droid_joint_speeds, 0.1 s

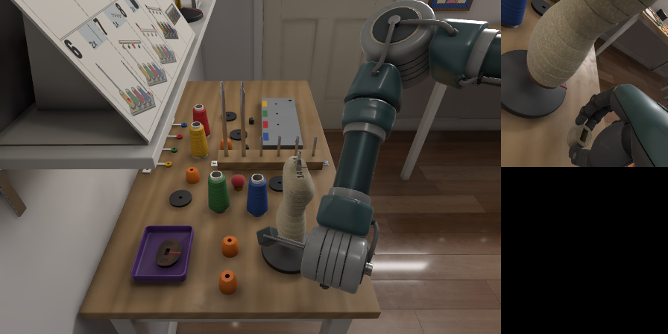R joints 87 39 -126 110 -104 93 1, 388 -220 48, -5 0 -100, -27 -96 1, 26, tips 15 27 124, 24 67 125, 6 67 125, -10 41 59, -21 41 53. Torso joints 735. Base. Camera 475 139 591, 13 -76 -63, -99 -16 -1

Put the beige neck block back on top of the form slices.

[0.44, 0.21, 0.18, 0.36, 0.27, 0.34, -0.15, 0.89, 0.000, 0.000, 0.000, 0.000, 0.000, 0.000, 0.000, 0.000, 0.000, 0.000, 0.000, 0.000, 0.000, 0.000, 0.000, 0.000, 0.000, 0.000, 0.00]
